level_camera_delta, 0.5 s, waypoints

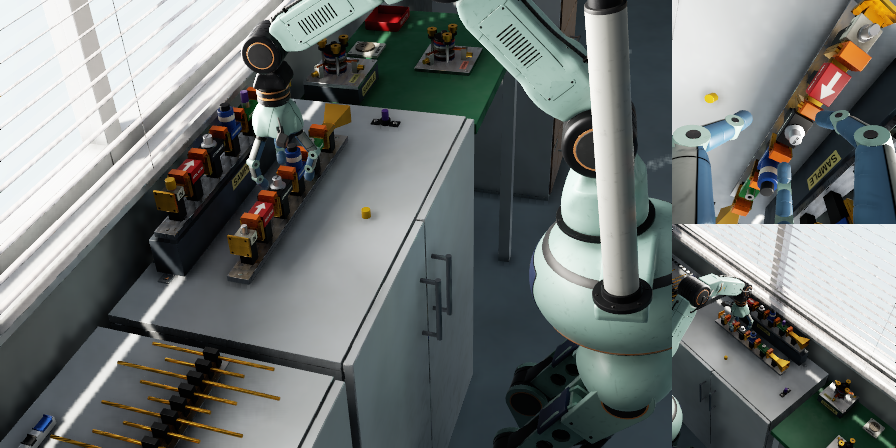R -173 879 1413, 0 100 -1, -94 1 35, 81, tips 0 -48 146, 41 24 146, -42 24 146. Base. Camera 1002, -5 58 81, 100 9 0

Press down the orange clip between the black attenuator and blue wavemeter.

R503529506496500497501t500500500i500500500m500500500 B500500500
